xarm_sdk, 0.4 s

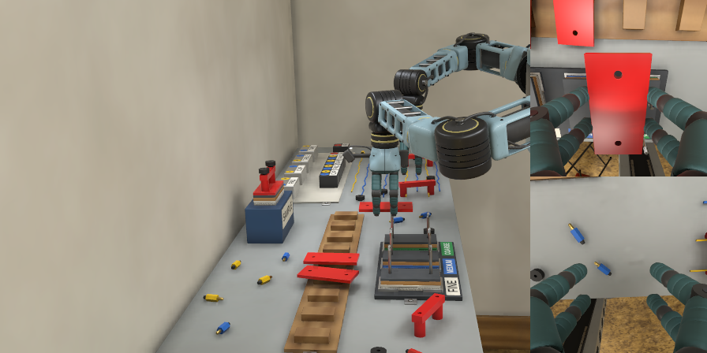R 384 -226 132, 0 0 -100, -4 -100 0, 61, tips 19 -38 131, 19 39 131, -19 38 131, -19 -39 131. L 443 120 128, 2 0 -100, 1 -100 0, 50, tips 19 33 131, 19 -34 131, -19 -34 131, -19 33 131. Base. Camera 386 1715 596, 19 -95 -24, -98 -18 -6
right.set_servo_cartesian([384.2, -226.3, 132.4, -179.9, -0.2, -2.4])
right.set_gripper_position(462)
right.move_thumb(18.6, -38.3, 130.6)
right.move_index(18.6, 38.6, 131.1)
right.move_middle(-18.6, 38.3, 130.9)
right.move_ring(-18.6, -38.6, 131.0)
left.set_servo_cartesian([443.0, 119.7, 127.6, 179.7, -0.9, 0.6])
left.set_gripper_position(383)
left.move_thumb(18.6, 32.7, 130.5)
left.move_index(18.6, -33.9, 130.8)
left.move_middle(-18.6, -33.6, 130.8)
left.move_ring(-18.6, 33.0, 130.6)
base.move(0.0, 0.0, 0.0)

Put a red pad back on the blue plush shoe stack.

right.set_servo_cartesian([384.1, -226.2, 132.5, -180.0, -0.2, -2.4])
right.move_thumb(18.5, -38.6, 130.6)
right.move_index(18.6, 38.1, 131.0)
right.move_middle(-18.6, 37.7, 130.8)
right.move_ring(-18.6, -38.9, 131.0)
left.set_servo_cartesian([391.4, 132.1, 127.0, 179.9, 0.0, 0.6])
left.set_gripper_position(269)
left.move_thumb(18.6, 19.8, 128.5)
left.move_index(18.6, -13.3, 126.1)
left.move_middle(-18.6, -13.0, 126.0)
left.move_ring(-18.6, 13.3, 126.6)
base.move(0.0, 0.1, 0.0)
